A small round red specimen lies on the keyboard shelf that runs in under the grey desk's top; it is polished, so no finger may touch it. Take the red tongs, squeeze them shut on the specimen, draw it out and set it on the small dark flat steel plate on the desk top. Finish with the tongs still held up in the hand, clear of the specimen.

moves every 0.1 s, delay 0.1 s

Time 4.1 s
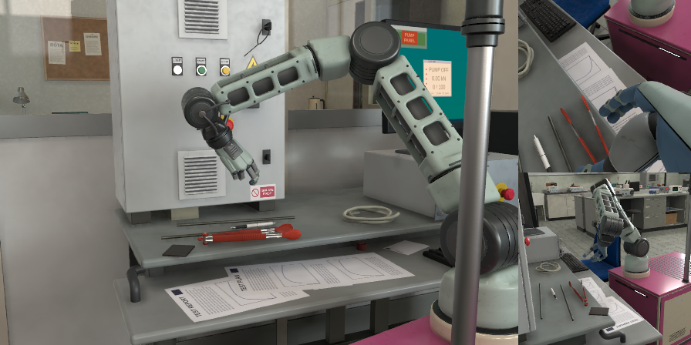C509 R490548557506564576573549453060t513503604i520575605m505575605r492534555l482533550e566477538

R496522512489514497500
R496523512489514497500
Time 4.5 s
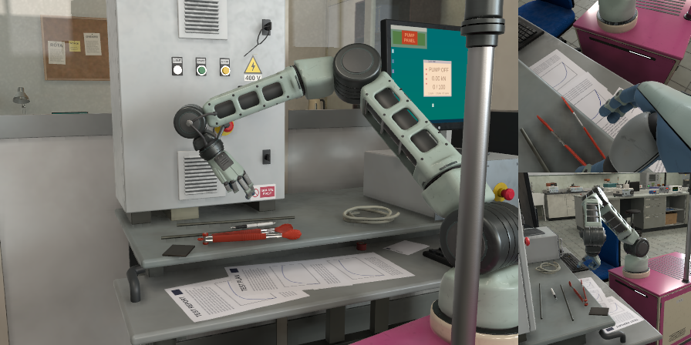C509 R489559562524576561562536431060t513503604i520575605m505575605r492534555l482533550e559488548

R496523510488514497500
R497523510489513497500
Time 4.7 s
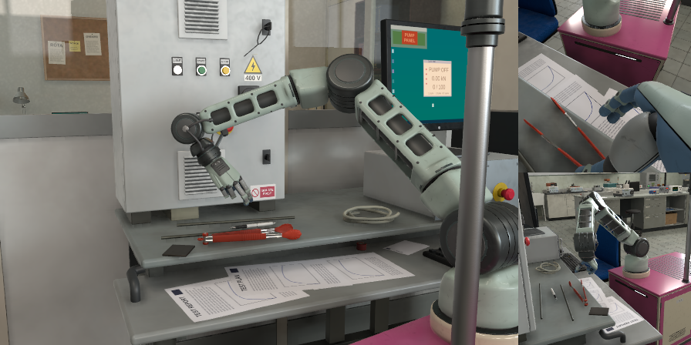C509 R488564564532580550555527421060t513503604i520575605m505575605r492534555l482533550e557494553

R497523510488513498500
R497521509488513498500
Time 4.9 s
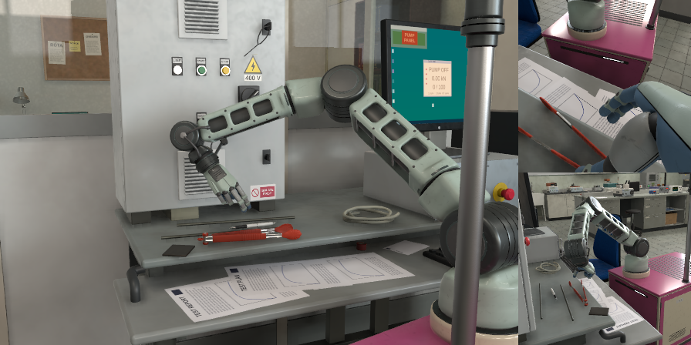C509 R487570566539583540547519414060t513503604i520575605m505575605r492534555l482533550e554500557

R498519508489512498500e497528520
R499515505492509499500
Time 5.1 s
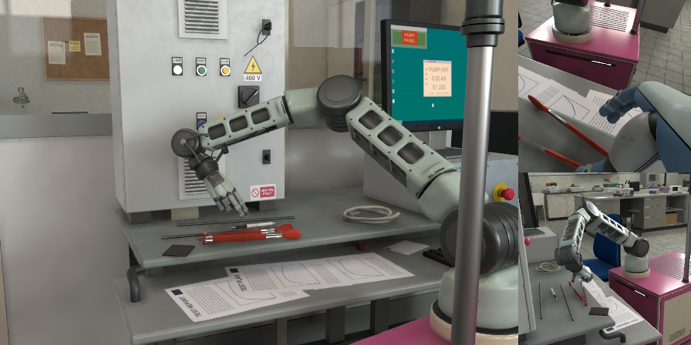C509 R487575568543586527538510408060t513503604i520575605m505575605r492534555l482533550e553506562

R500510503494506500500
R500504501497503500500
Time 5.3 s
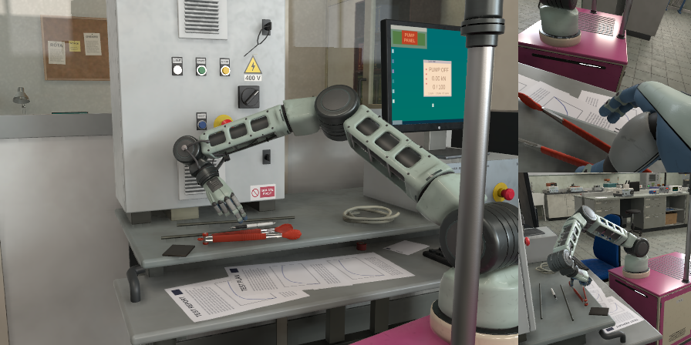C509 R486579569546587518531503405060t513503604i520575605m505575605r492534555l482533550e553511565

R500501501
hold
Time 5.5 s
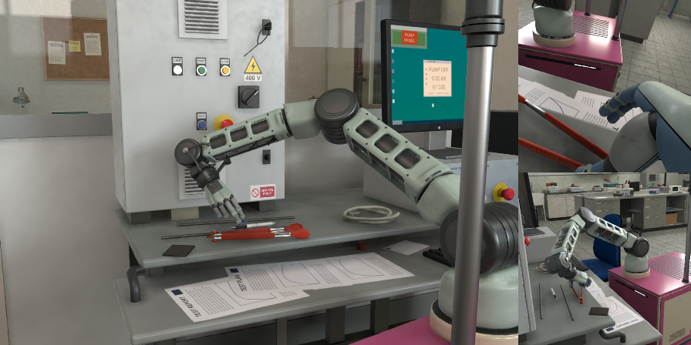C509 R486580569546587515529501404060t513503604i520575605m505575605r492534555l482533550e553512566

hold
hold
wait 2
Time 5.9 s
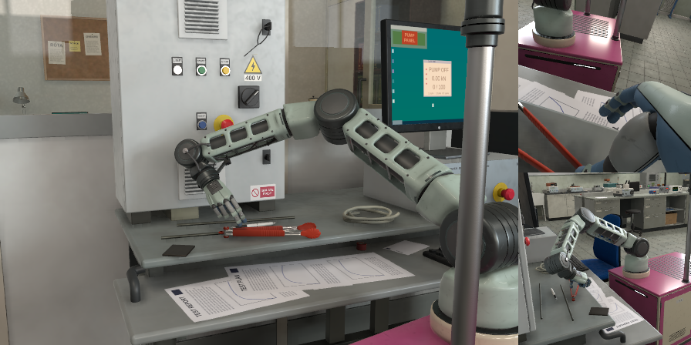C509 R486580569546587515529501404060t513503604i520575605m505575605r492534555l482533550e553513566

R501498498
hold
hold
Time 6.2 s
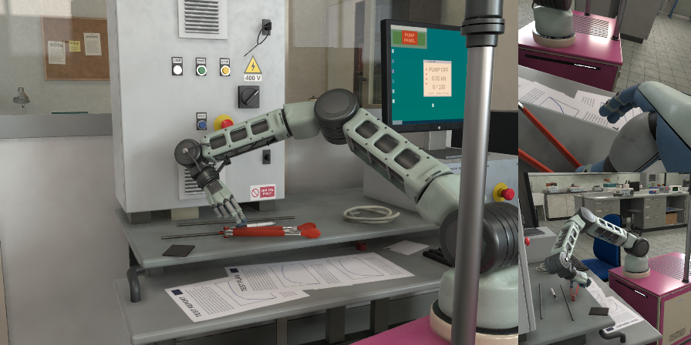C509 R486580569546587515529501404060t513503604i520575605m505575605r492534555l482533550e553512566

R501498500
R503498502500501500500
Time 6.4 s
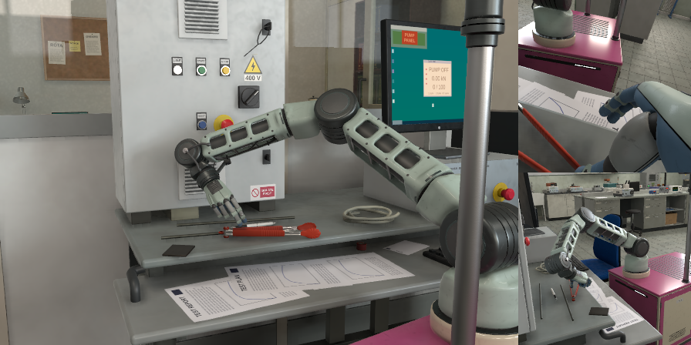C509 R486580569546587515529501404060t513503604i520575605m505575605r492534555l482533550e553512566

R506499504501502500500
R511499508501504500500
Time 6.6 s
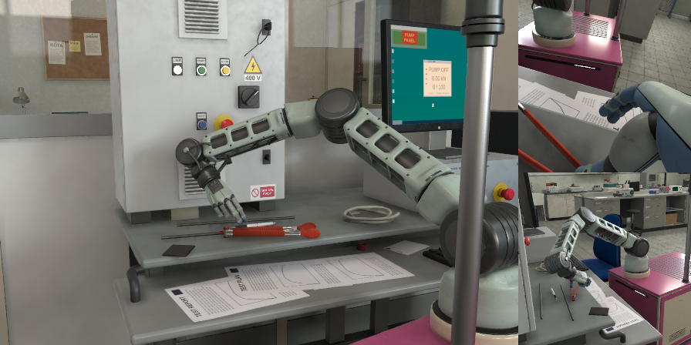C509 R487580570547587514528501404060t513503604i520575605m505575605r492534555l482533550e554512567

R514498511501505500500
R516499513502506500500
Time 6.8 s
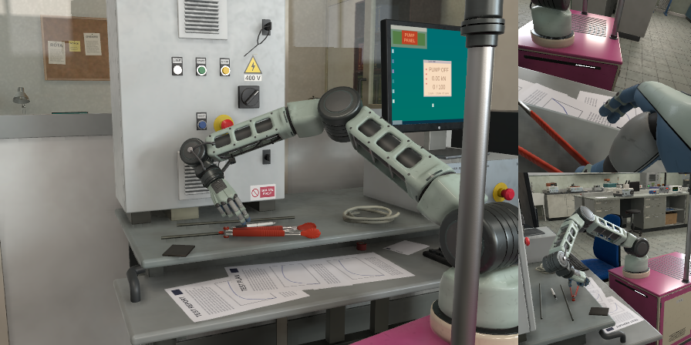C509 R490580572547587513525502403060t513503604i520575605m505575605r492534555l482533550e556511567

R516499512502506499500
R513499509502504499500
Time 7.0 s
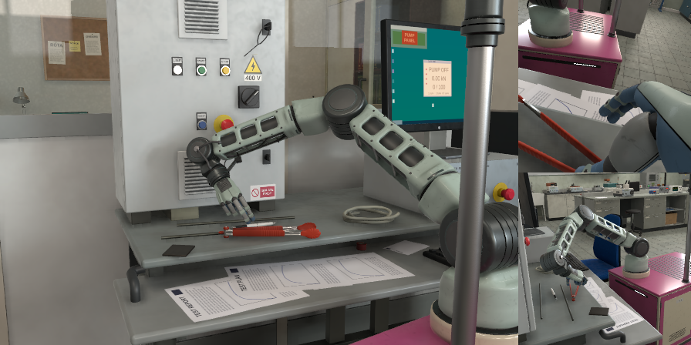C509 R493580574548587513520503402060t513503604i520575605m505575605r492534555l482533550e559510568

R508499505501502500500
R504499502
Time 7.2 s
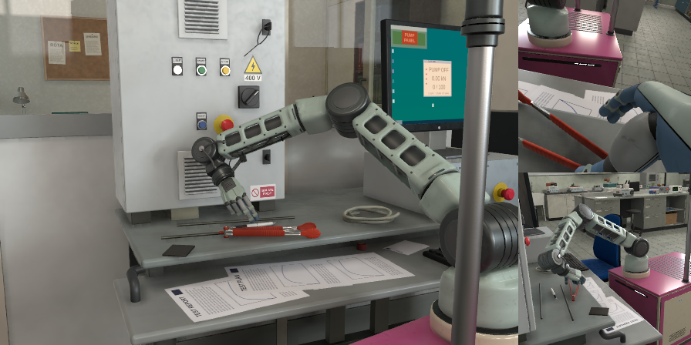C509 R495580576549586512518504402060t513503604i520575605m505575605r492534555l482533550e561509569

R501499501500501500500
hold
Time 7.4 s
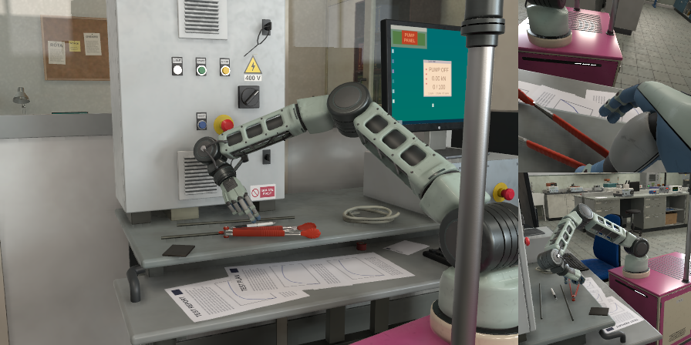C509 R496580577549586512517504402060t513503604i520575605m505575605r492534555l482533550e562508569

hold
R501503499t500506500i500496500m500496500
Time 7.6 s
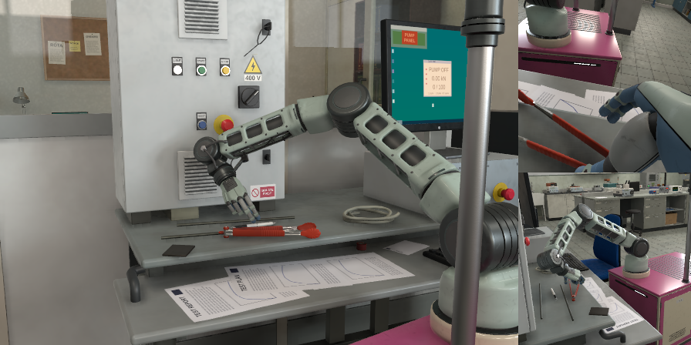C509 R496580577549586512517504401060t513503604i520575605m505575605r492534555l482533550e562508569

R502508499t500507500m500495500
R502513499i500496500m500495500
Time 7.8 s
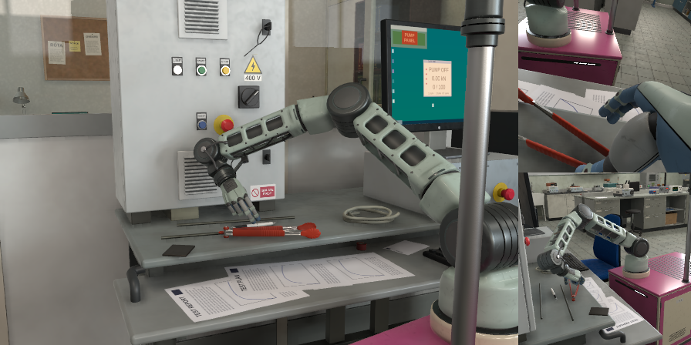C509 R496581577549586512517504401055t513506604i520573605m505573605r492534555l482533550e562509570

R501517500t500505500i500495500m500495500
R501519500t500505500m500495500
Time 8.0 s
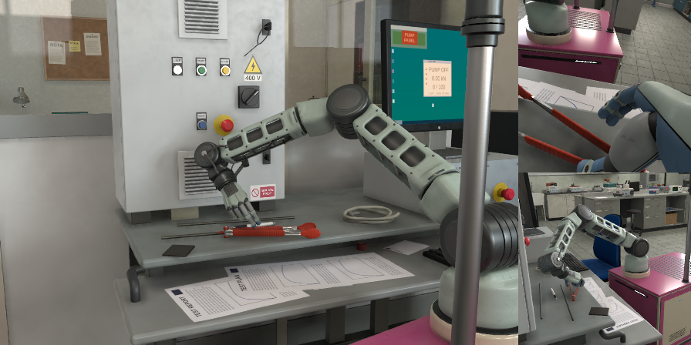C509 R497584577549586512517504401049t513509604i520571605m505570605r492534555l482533550e562510570

R501517499i500495500m500495500
R500511499t500504500i500495500m500495500
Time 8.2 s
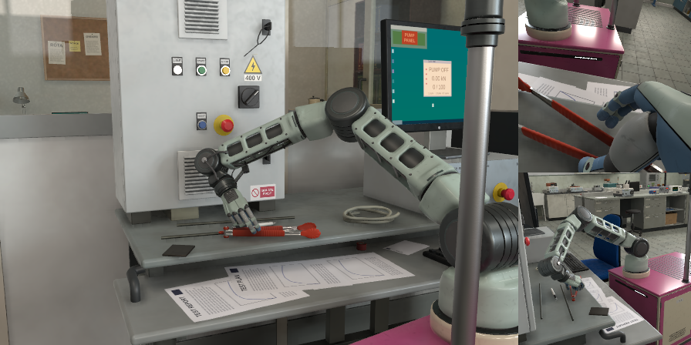C509 R497589577549586512517504401042t513512604i520568605m505567605r492534555l482533550e561512571

R500506499t500504500i500495500m500495500
R500503499i500495500m500495500
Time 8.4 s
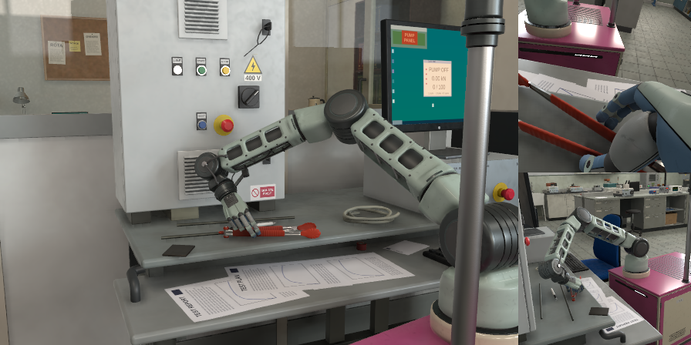C509 R497591577549586512517504401037t513515604i519565605m505564605r492534555l482533550e561513572

Rt500503500i500495500m500495500
Rt500498500i500495500m500495500
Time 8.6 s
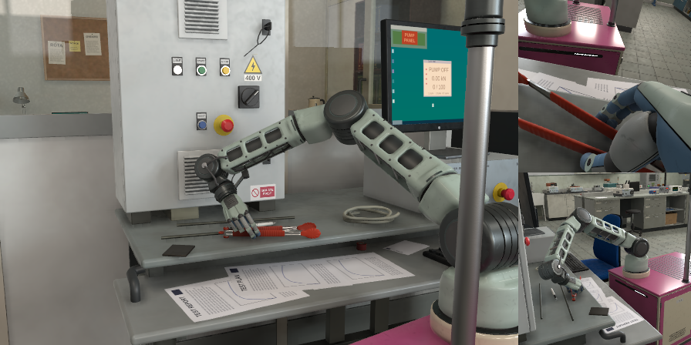C509 R497592577549586512517504401033t513516604i520562606m505561605r492534555l482533550e561513572

R501499500i501500500m500495500
Rt500503500i500498500m500500499
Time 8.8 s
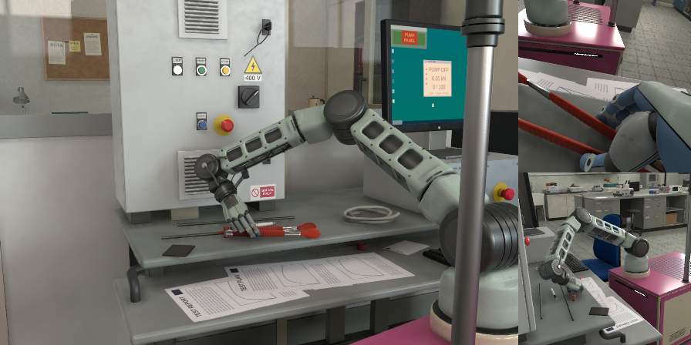C509 R497592577549586512517504401032t513514604i520560606m505558605r492534555l482533550e561513572

Rt500510499i500497499m500500499r500500498l500500499
Rt500513498i499495499m500498499l501500498
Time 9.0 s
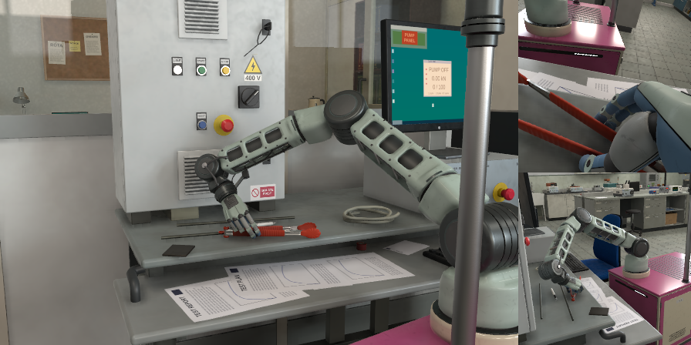C509 R497592577549586512517504401032t513515604i520560606m505558605r492534555l482533550e561513572

Rt500510498r500500497
Rt501509499i499493499m500495499l501500498
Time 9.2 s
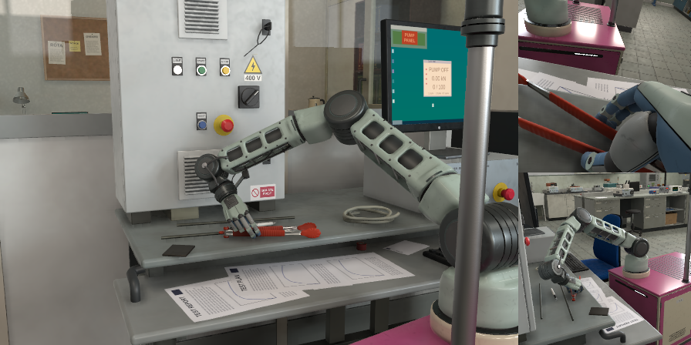C509 R497592577549586512517504401029t513518604i520560605m505558605r492534554l482533549e561513572

Rm500495499r500500498l500500498
R500498499t501508499i500493499r500500498l500500498
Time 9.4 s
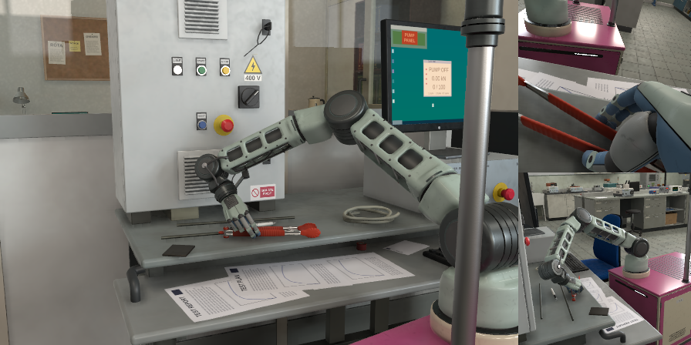C509 R497592577549586512517504401026t513519604i520559605m505557605r492534552l483533548e561513572

R500497499t501509498m500495499r500500498l500500498
R500495499501500499500
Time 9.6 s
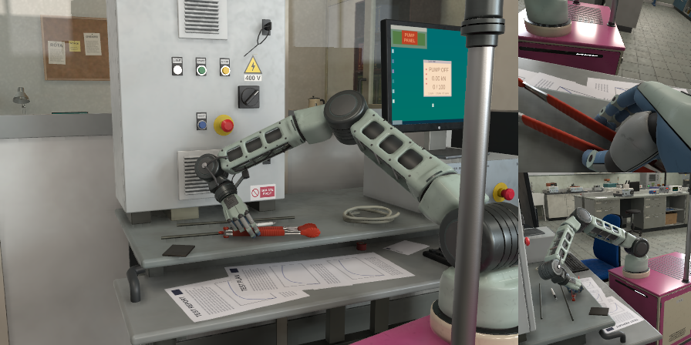C509 R497592577549586512517504401025t513520604i520558605m505556605r492534551l482533546e561513572

R501491498501500498500r500500498l500501498
R503487496501498497500
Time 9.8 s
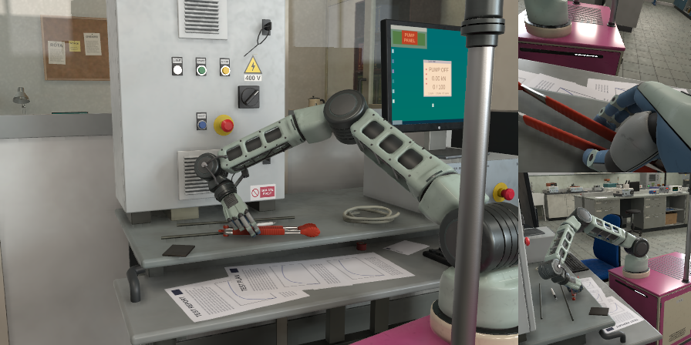C509 R497591577550586512517504402023t513521604i520557605m505555605r492534550l482533545e561513572

R510481489501494495500
R517478481502489493500i499495499r500501498l500501499
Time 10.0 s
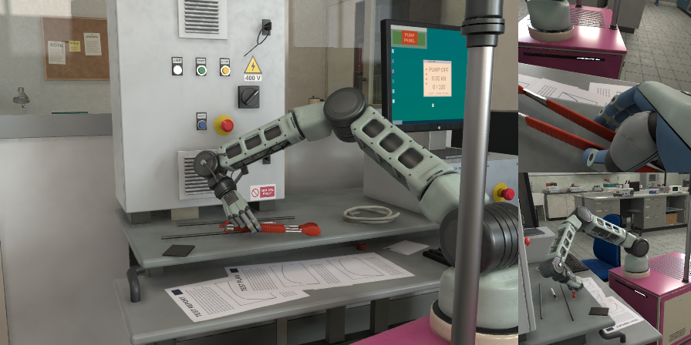C509 R498588576552584514519504402022t513521604i520557605m505555605r492534549l482534544e560512571

R523484475503485494500e508478488
R527492471502482497500
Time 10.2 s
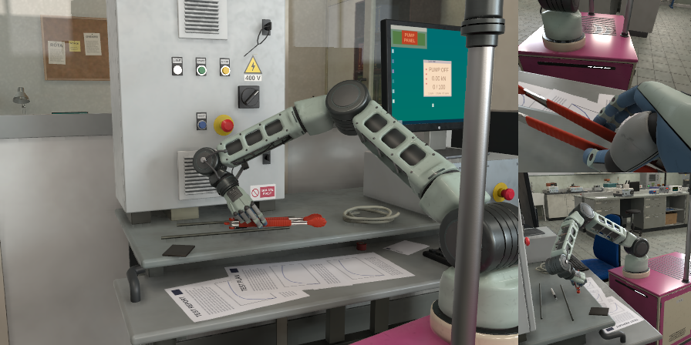C509 R502583571554581521529505404022t513521604i520556605m505555605r492534548l482535544e561507568

R529498470501482498500
R529501470501482498500
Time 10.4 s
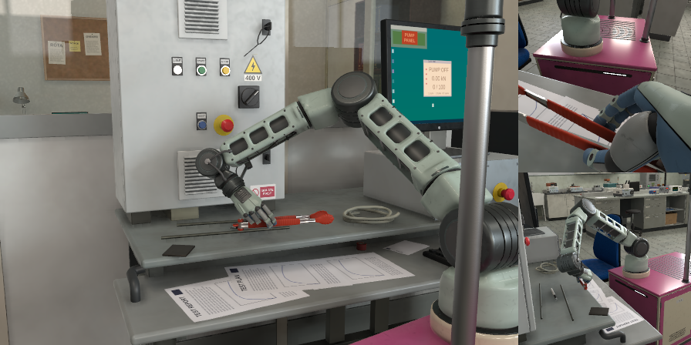C509 R508582565552580529542506410022t513521604i520556605m505555605r492535548l482535543e564502566

R529503470500482499500
R530502470499482499500r500501499e512483490
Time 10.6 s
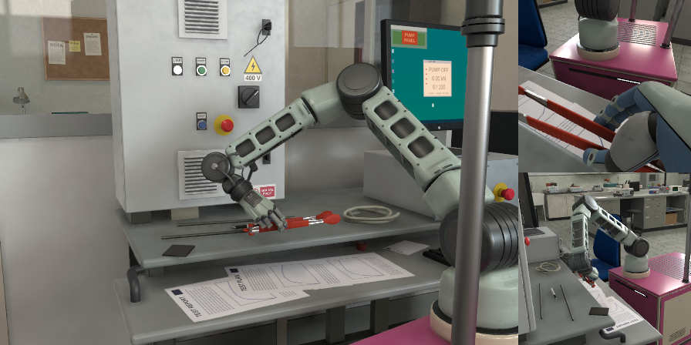C509 R515583559548579537555506416022t513521604i520556605m505555605r492535547l482535543e566496562

R530502471500483498500e510485491
R529503471500483498500e507486489
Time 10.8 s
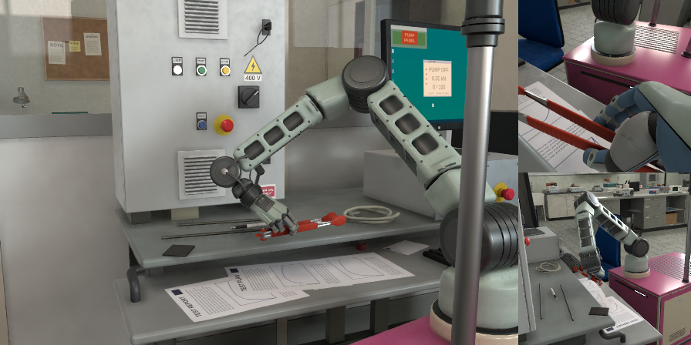C509 R521584553543579543566505425022t513521604i520556605m505555605r492535547l482535543e569492560

R528504471499482497500e505487489
R529505471499482497500e503488489
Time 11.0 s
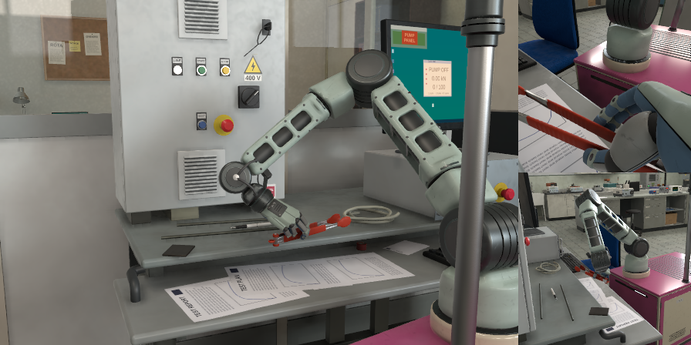C509 R527585547538579548575503434022t513521604i520556605m505554605r492536547l482535543e571489558

R528506471499483497500e501490489
R527507472499483497500e498492490
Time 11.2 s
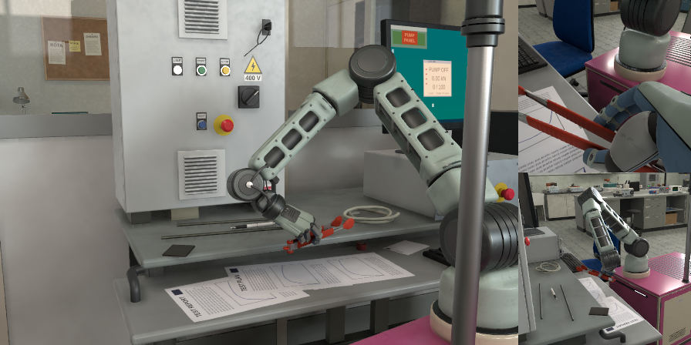C509 R533586540533578553584501446022t513521604i520556605m505554605r492536547l482535543e571486555

R526509473499482497500e495495491
R524511473500482498500e491498492
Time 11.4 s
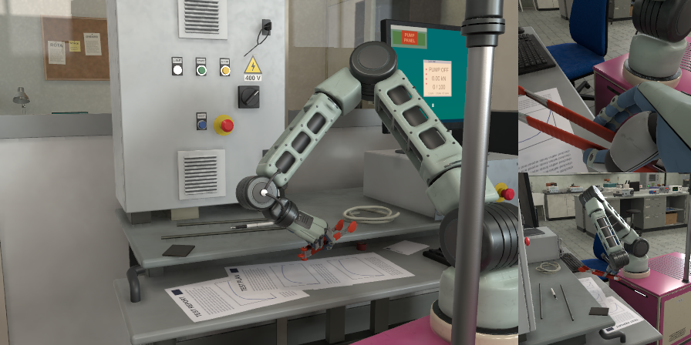C509 R539588535527578556590499457022t513521604i520556605m505554605r492536547l482535543e571485553

R521514475500482498500e486503494
R519518479499483497500e481508497
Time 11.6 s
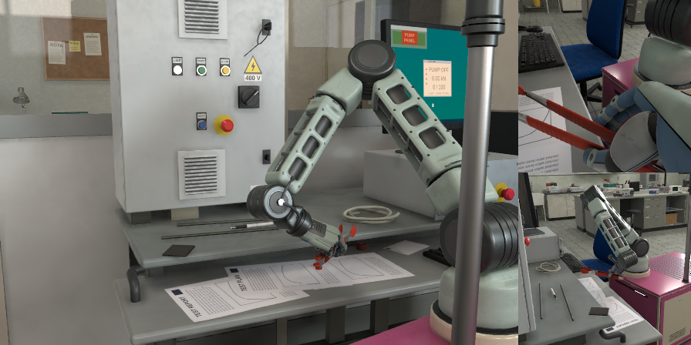C509 R544591529520578560596498471022t513521604i520556605m505554605r492536547l482535543e569484551

R515521483498483497500e477513500
R510523488498482498500e475517502
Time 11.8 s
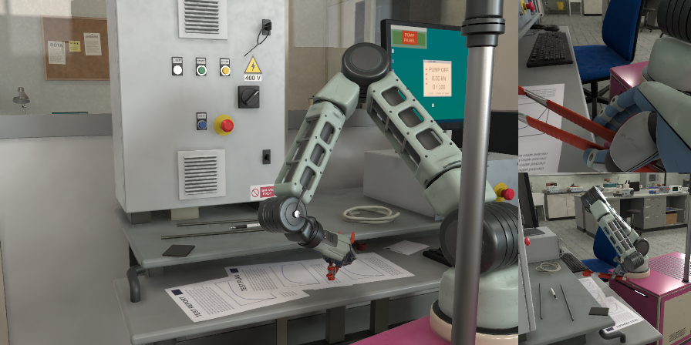C509 R547596525514578561599495484022t513521604i520556605m505554605r492536547l482535543e565486550

R506523494499483498500e475519503
R504522498499486498500e478519503
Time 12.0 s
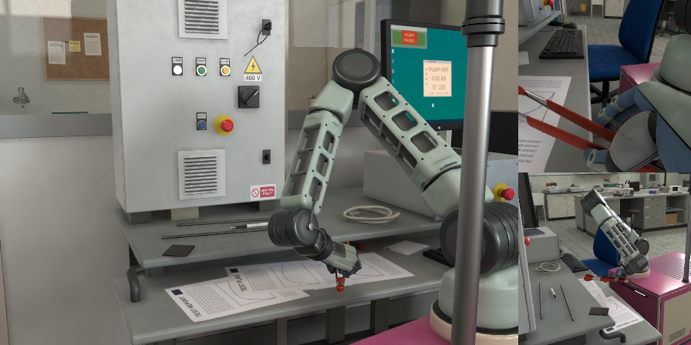C509 R549601523506579561600494498022t513521604i520556605m505554605r492536547l482535543e559489551

R502516499499490499500e485515503
R501509500499494500500
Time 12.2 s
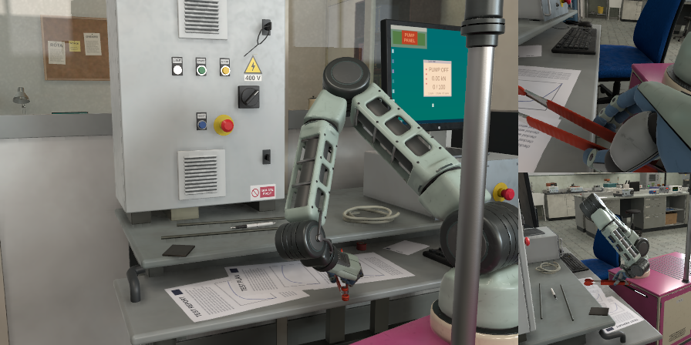C509 R549606523502579561599492508022t513521604i520556605m505554605r492536547l482535543e554494551

R500503500500497500500
hold
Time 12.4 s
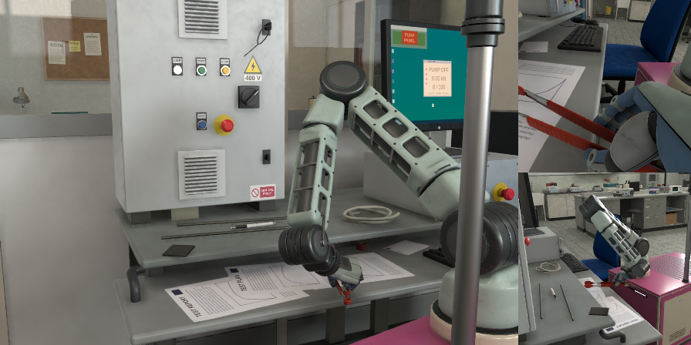C509 R549608523499580560599492511022t513521604i520556605m505554605r492536547l482535543e552496552

R500499499
hold
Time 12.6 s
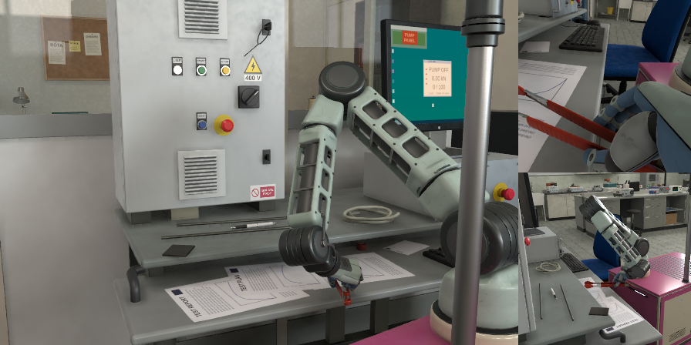C509 R549608523499579561599492512022t513521604i520556605m505554605r492536547l482535543e552496552

Rt500507499i500497499m500498500
Rt500505499m500499500r499500501
Rt500504499i500498499l500500501
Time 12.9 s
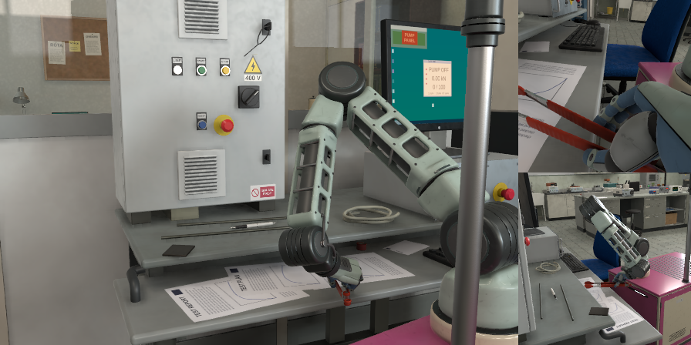C509 R549608523499580561599492512022t513521604i520556605m505554605r492536547l482535543e552496552

Rt500504500m500499500r500500502
Rt501504500m500499500r500499502l500499502
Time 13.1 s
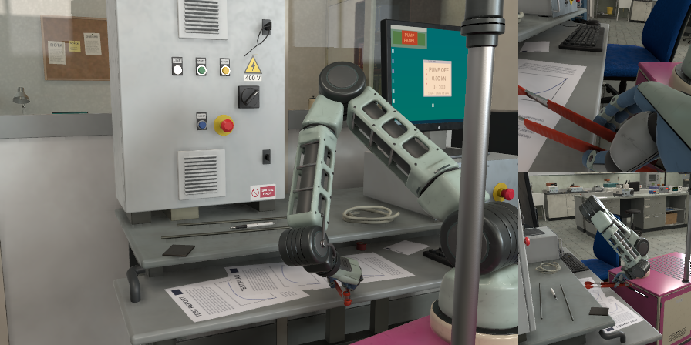C509 R549608523499580561599492512025t513519604i520557605m505555605r491535548l482535544e552496552

Ri500498500m500499500r500499502
Rm500499499r500499502l501499502
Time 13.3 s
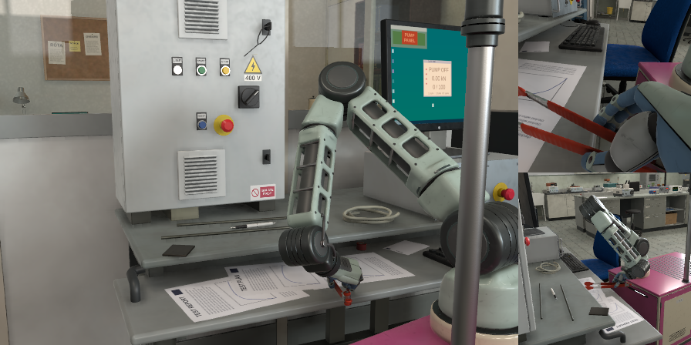C509 R549608523499580561599492512027t512517605i520557605m505556606r491535549l482534545e552496552

Rt501506499r500500502
hold
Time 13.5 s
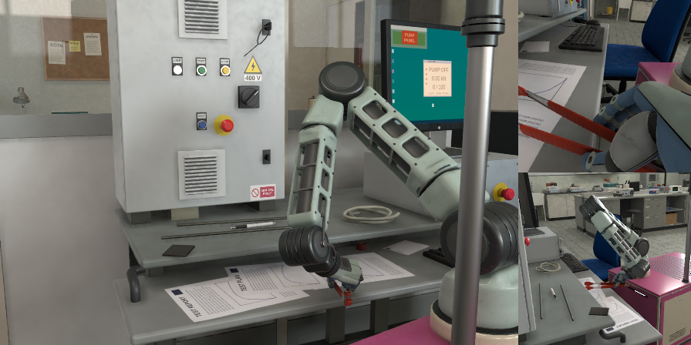C509 R549608523499580561599492512028t513517605i520558606m505556606r492534550l482534546e552496552

R501499500t501508498r500500501l500500501
R504498503500502500500t501509498i500496499m500497499
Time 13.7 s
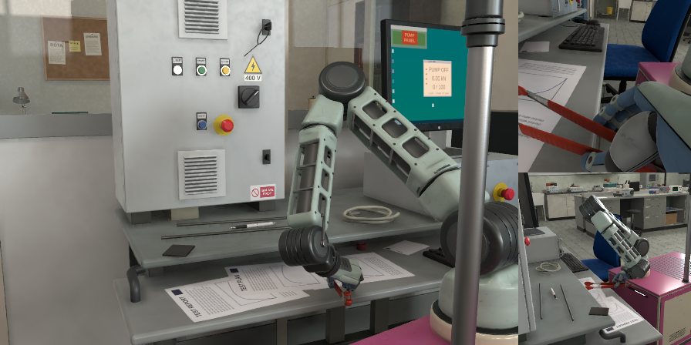C509 R549608523499580561599492512028t513517605i520558606m505557605r492534551l482534546e552496552

R508498508500505499500r500500499l500500499
R516497517500509498500i500495499
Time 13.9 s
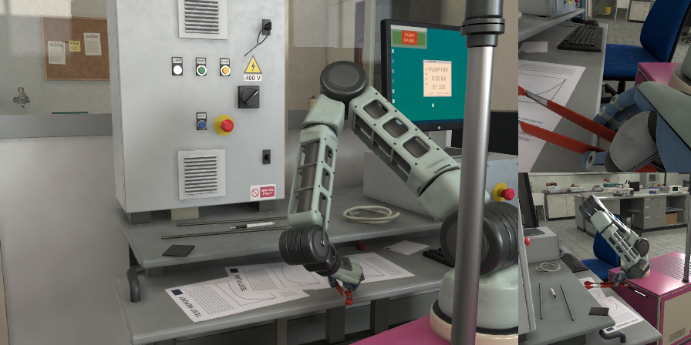C509 R550608524501580560599492510027t513518604i520558606m505556605r492534552l482534547e553496552

R522497526500513498500r500501498e532494518
R527497535500515499500t501508499i499496499e543492522
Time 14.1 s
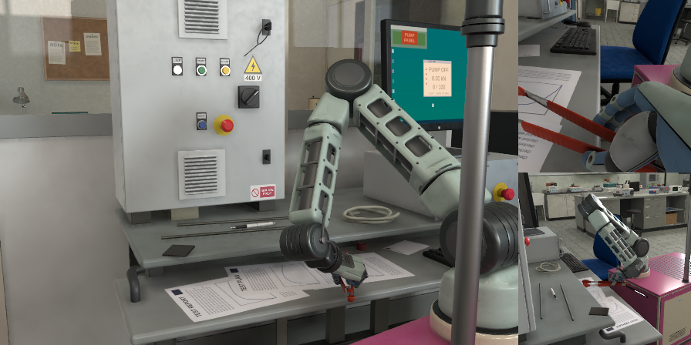C509 R554608529507580560599490502026t513518604i520557606m505556605r492534550l482534546e557495554

R529498540499514500500e549490520
R528498543499511501500e550488515
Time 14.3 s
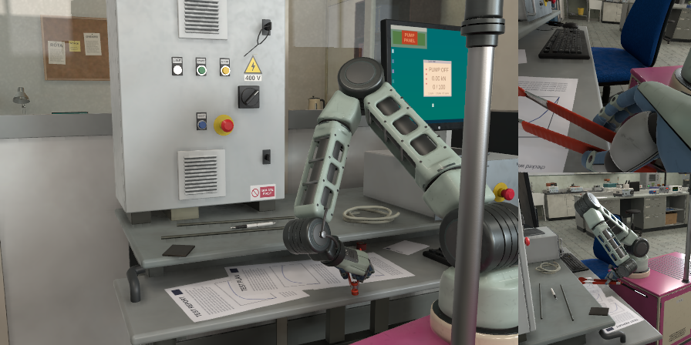C509 R561607537514580558599490490025t513518604i520557605m505556605r492535550l482534545e566493559

R525499544499506502500e547489511
R520502546500501505500e545490508
